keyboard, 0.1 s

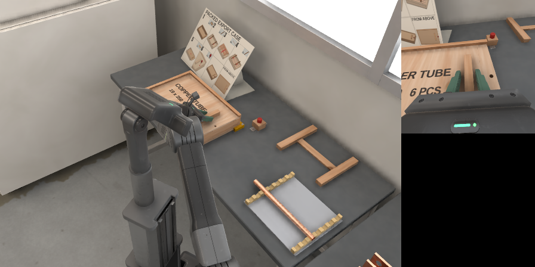R 58 1144 1258, 67 56 48, 58 1 -82, 34. Base. Camera 1225, 2 70 71, 100 -3 0

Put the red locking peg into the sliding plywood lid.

> r3
